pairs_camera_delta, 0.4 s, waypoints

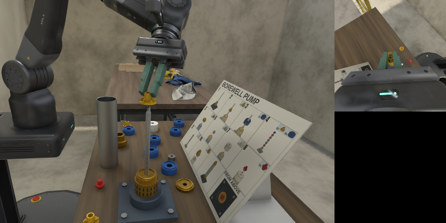R -40 -46 458, -26 91 -32, -94 -16 30, 14. Base. Camera 1129, 6 -94 -33

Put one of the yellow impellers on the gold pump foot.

position x=-7 y=+113 z=+41 grip=-14
